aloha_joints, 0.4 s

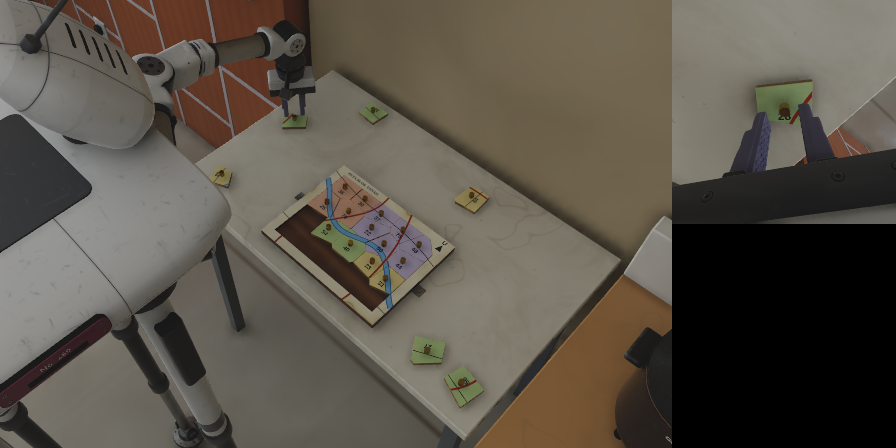R joints -67 95 107 76 80 75 121, 764 309 43, 0 0 -100, -79 61 0, 30. Torso joints 631. Base. Camera -13 -636 1223, 41 42 -81, 71 -71 -1
[-1.166, 1.664, 1.868, 1.325, 1.405, 1.306, 2.105, 0.27, 0.631, 0.000, 0.000, 0.000]

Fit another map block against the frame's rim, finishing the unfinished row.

[-1.159, 1.635, 1.887, 1.309, 1.422, 1.283, 2.109, 0.27, 0.631, 0.000, 0.000, 0.000]
